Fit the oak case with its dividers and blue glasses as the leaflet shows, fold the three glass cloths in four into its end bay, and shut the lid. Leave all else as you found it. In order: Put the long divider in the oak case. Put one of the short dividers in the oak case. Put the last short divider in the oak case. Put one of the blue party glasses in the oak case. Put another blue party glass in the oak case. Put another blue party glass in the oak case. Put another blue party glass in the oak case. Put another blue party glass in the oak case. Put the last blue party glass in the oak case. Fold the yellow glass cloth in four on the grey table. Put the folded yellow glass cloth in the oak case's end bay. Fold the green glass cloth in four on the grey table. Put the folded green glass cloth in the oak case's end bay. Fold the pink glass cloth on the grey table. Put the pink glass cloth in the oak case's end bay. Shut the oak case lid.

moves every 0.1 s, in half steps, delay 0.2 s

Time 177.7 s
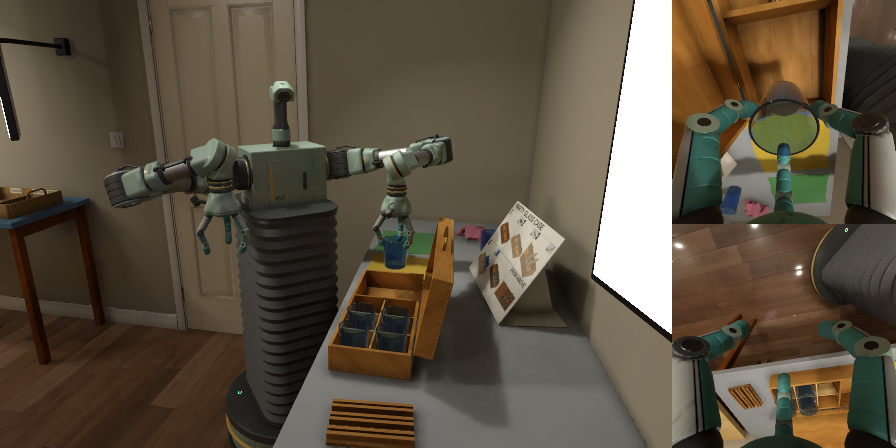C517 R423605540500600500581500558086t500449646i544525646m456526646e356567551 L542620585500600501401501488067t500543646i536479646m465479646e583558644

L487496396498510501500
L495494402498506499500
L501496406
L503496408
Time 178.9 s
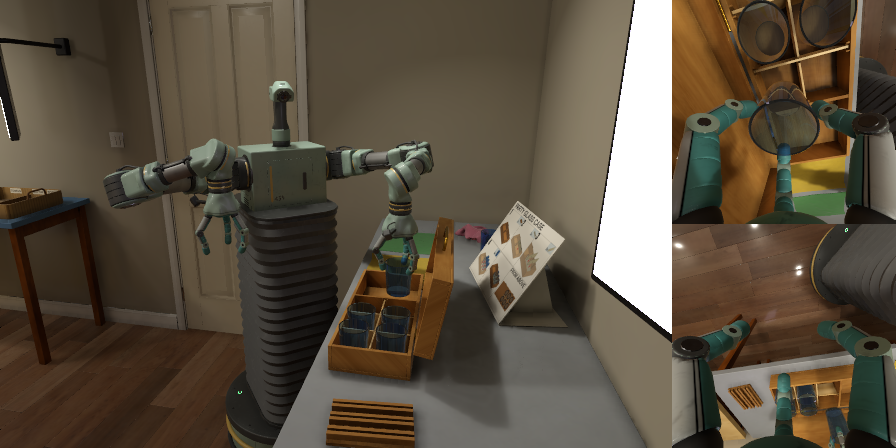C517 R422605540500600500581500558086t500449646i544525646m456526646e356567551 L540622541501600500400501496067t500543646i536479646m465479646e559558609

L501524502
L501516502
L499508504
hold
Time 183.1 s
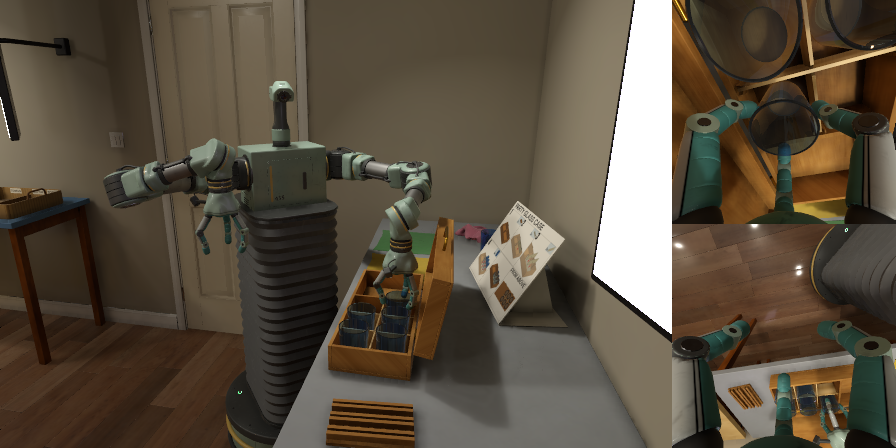C517 R422605540500600500581500558086t500449646i544525646m456526646e356567551 L540646541500600500400500497067t500543646i536479646m464480646e560573608

Lt500502500i501499500m499499500
Lt500503500i502499500m498499500
Lt500504500i503499500m497499500
Lt500508500i507496500m492496500
Li508496500m492495500
L499496504
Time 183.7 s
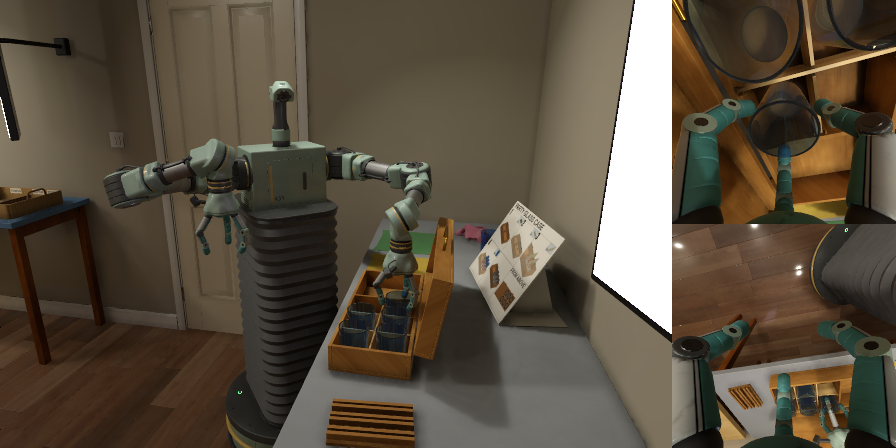C517 R423605540500600500581500558086t500449646i544525646m456526646e356567551 L540647541500600500400500497077t500548646i540477646m460478647e560574608

hold
Lm499499500
hold
hold
L501492502
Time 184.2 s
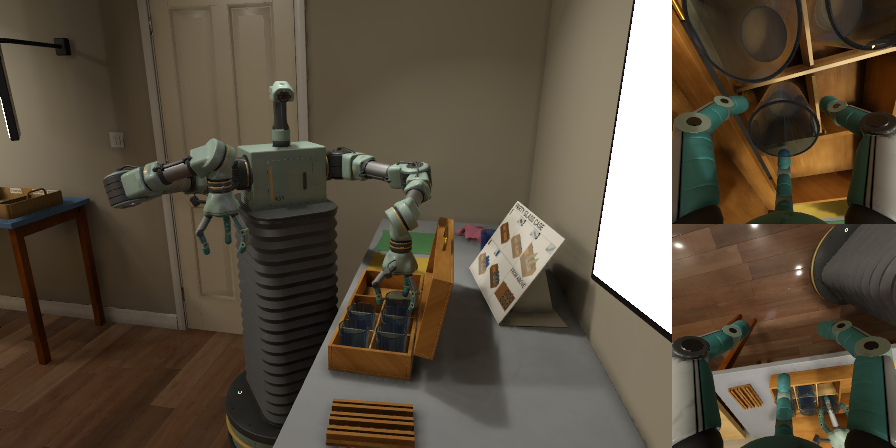C517 R423605540500600500581500558086t500449646i544525646m456526646e356567551 L540647541500600500400500497090t500553646i546474646m454474647e560574608

L501486504
L501474502
L501464504
L502452506498498501500
L501446512
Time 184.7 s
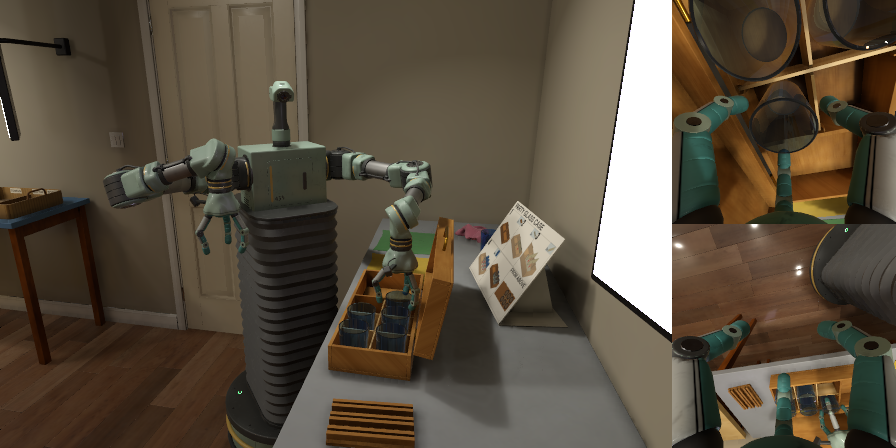C517 R423605540500600500581500558086t500449646i544525646m456526646e356567551 L540644541500600500400500497090t500553646i546474646m454474647e560572608

L499446527
L497452547500498500500
L495462572500496500500
L491470594501494502500
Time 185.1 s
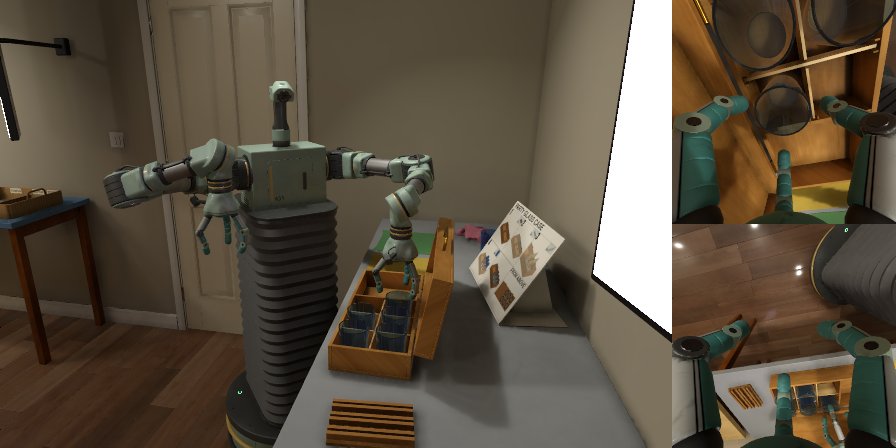C517 R422605540500600500581500558086t500449646i544525646m456526646e356567551 L540637543500600500400500496090t500553646i546474646m454474647e561568610

L492476610501494502500
L493478621501494502500
L496482624500492500500
L502484624500490500500
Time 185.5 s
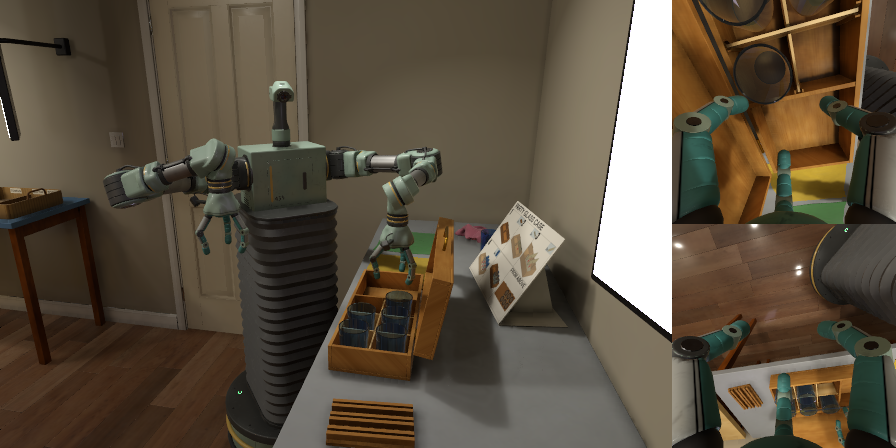C517 R423605540500600500581500558086t500449646i544525646m456526646e356567551 L539632557500600499400500493090t500553646i546474646m454474647e569564619

L510488624502486499500
L518492624502484501500
L522494623502482501500
L527494623501480502500
